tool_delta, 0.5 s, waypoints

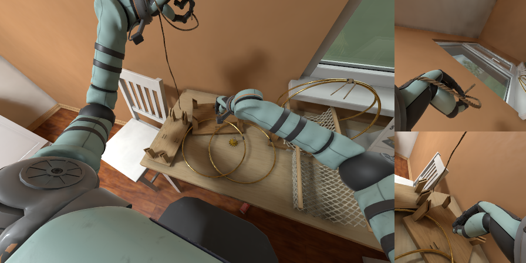R 67 442 395, -14 98 15, -28 -18 94, 0, tips 12 36 104, 19 43 105, 3 41 105. L -19 129 482, 82 53 21, -53 84 -6, 0, tips 15 -33 91, 16 -43 92, 5 -38 53. Base. Head 24 49. Camera 1353, -4 83 56, 100 5 0

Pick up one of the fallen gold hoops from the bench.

R426510486478460564500t501503499i500498500m500499500 L500500500500500500501t501492495i502507496m500500500 B500500500
